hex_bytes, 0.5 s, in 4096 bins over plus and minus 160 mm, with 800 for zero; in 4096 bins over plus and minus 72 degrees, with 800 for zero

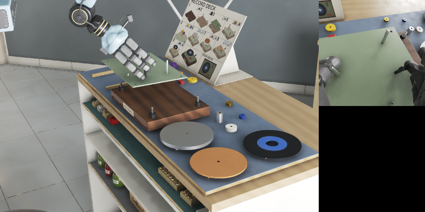R -80 623 1708, 74 68 0, 10 -11 -99, 127, tips 0 -75 176, 30 95 176, 0 76 178, -30 95 176. Base. Camera 795, -2 42 91, 100 4 0

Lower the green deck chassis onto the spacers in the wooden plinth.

86DB999EE80180B7FD42F800800800800800800800800800800800800800800800
